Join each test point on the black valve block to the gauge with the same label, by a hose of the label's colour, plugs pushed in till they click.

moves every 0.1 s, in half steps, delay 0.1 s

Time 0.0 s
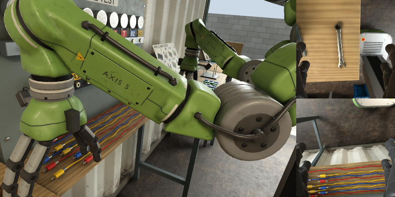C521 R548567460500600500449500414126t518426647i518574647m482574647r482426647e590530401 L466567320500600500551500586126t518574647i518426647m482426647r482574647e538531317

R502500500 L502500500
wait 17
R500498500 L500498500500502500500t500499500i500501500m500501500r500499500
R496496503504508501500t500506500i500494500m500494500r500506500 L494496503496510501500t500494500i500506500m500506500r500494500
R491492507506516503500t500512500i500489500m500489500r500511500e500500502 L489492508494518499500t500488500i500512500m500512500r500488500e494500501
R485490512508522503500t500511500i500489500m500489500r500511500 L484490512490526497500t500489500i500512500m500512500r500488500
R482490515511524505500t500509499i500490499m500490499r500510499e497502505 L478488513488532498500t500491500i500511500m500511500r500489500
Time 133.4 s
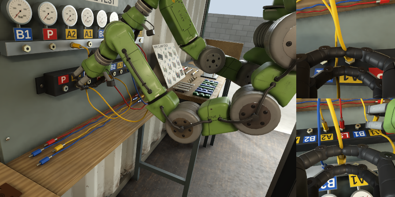C521 R472523443445581518457490410000t519489631i518502630m482505633r482495633e559527438 L447559424448575541438500421000t518506630i518493629m482495632r482505632e532562374

Lt500488492i500519488m500523482r500477483
hold
L498500502i500520487
hold
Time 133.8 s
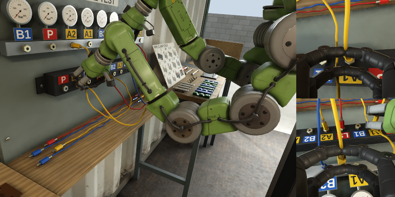C521 R471523443445581518457490410000t519489631i518502630m482505633r482495633e559527438 L447559423448575541439500421000t518506630i518492630m482495632r482505632e532563374

hold
hold
hold
hold
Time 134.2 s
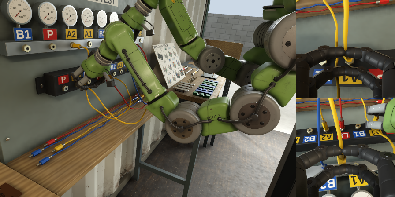C521 R471523444445582518457490410000t519489631i518502630m482505633r482495633e559527438 L447560423448575541439500421000t518506630i518492630m482495632r482505632e532563374

hold
hold
hold
hold
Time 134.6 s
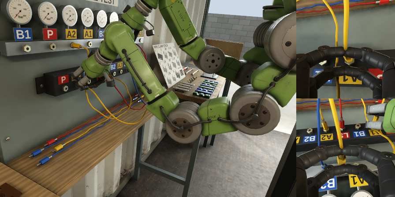C521 R471523444445582518457490410000t519489631i518502630m482505633r482495633e559527438 L447560423448575541439500421000t518506630i518492630m482495632r482505632e532563374

hold
hold
hold
L499498504500500500500
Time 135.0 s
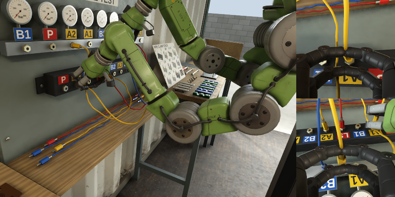C521 R471523444445582518457490410000t519489631i518502630m482505633r482495633e559527438 L447560423448575541439500421000t518506630i518492630m482495632r482505632e532563374

L496498503497494496500t500484487i500526480m500529475r500472476
L494500503495486493500t500483486i500527478m500530473r500471474
L495502505493482491500
L495502507493482491500r500470474
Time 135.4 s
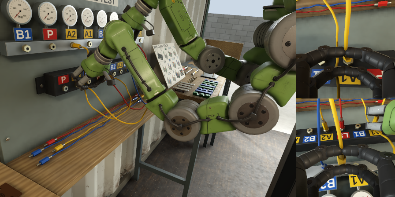C521 R471523443445581518457490410000t519489631i518502630m482505633r482495633e559527438 L446560423448577537443501418000t518506629i518492629m482495632r482505631e531561375

L491502505492482489500i500527479
L485502506492480489500
L479504511493486493500
L475506511t500483488i500527480
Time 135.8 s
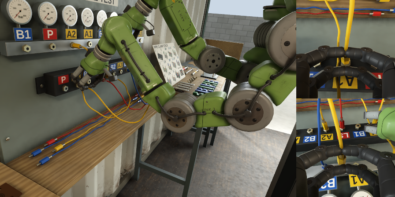C521 R472522443445581518457490410000t519489631i518502630m482505633r482495633e559527438 L445561423451583526454501411000t518506629i518492629m482495632r482505631e529557379

L477504509
L485504506500500502500
Li500527481
hold
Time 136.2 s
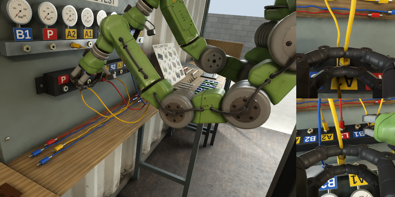C521 R472522443445581518457490410000t519489631i518502630m482505633r482495633e559527438 L444561424451584523457500410000t518505628i518492628m482495632r482505631e527556381

hold
L498500502i500526482m500529474r500471475
L510496499t500491494i500518489m500520483r500480483
L510496499t500506500i500500498m500499495r500501495
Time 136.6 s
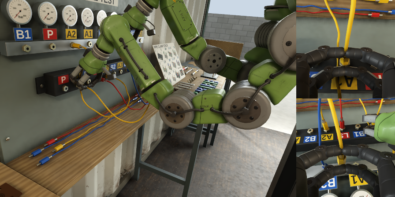C521 R472522443445581518457490410000t519489631i518502630m482505633r482495633e559527438 L444561424451584524457500410000t518506628i518492628m482495632r482505631e528556381

L510496499t500517503i500486501m500483499r500517499
L514486496t500518504i500482502m500481500r500519501
L521474491t500515503i500483503r500516502
L528472486t500505500i500493501
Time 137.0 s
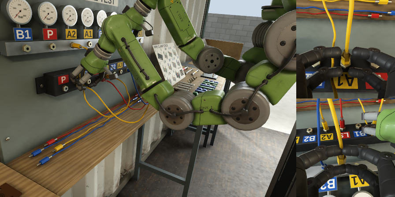C521 R471523444445582517457490410000t519489631i518502630m482505633r482495633e559527438 L445560423451584523457500410021t518520631i518483630m482484630r482516630e529556380

L536480481500500502500t500500499
L551482473503500504500t500498499i500501500
L566480465503500504500
L579476457503500504500
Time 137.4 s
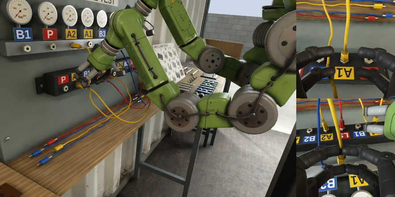C521 R471523444445582517457490410000t519489631i518502630m482505633r482495633e559527438 L453555419449583524457500410033t518525631i518475631m482476631r482524631e533558378

L586476450501500504500
L585488442501496504500
L576508435500490502500
L555532428500484498500
